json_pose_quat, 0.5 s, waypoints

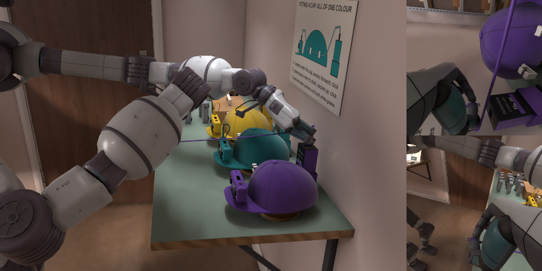R 594 -155 166, -43 0 -90, -1 100 1, 0, tips 25 43 134, 27 70 136, 9 56 78. L 1071 -177 176, 81 -4 -58, 1 100 -5, 0, tips 24 -44 133, 28 -70 136, 9 -56 78. Base. Camera 669 -1065 573, 9 92 -39, 100 -9 0
{"right": {"position": [0.594, -0.155, 0.166], "rotation": [0.220, 0.006, -0.976, -0.001], "gripper": 0.000, "thumb": [0.025, 0.043, 0.134], "index": [0.027, 0.070, 0.136], "middle": [0.009, 0.056, 0.078]}, "left": {"position": [1.071, -0.177, 0.176], "rotation": [0.455, -0.007, 0.890, -0.027], "gripper": 0.000, "thumb": [0.024, -0.044, 0.133], "index": [0.028, -0.070, 0.136], "middle": [0.009, -0.056, 0.078]}, "base": [0.000, 0.000, 0.000]}

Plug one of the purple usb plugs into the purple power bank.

{"right": {"position": [0.593, -0.155, 0.166], "rotation": [0.222, 0.004, -0.975, -0.001], "thumb": [0.026, 0.050, 0.130], "index": [0.028, 0.064, 0.133]}, "left": {"rotation": [0.454, -0.008, 0.891, -0.026], "thumb": [0.024, -0.050, 0.130], "index": [0.029, -0.064, 0.133], "middle": [0.009, -0.056, 0.079]}}
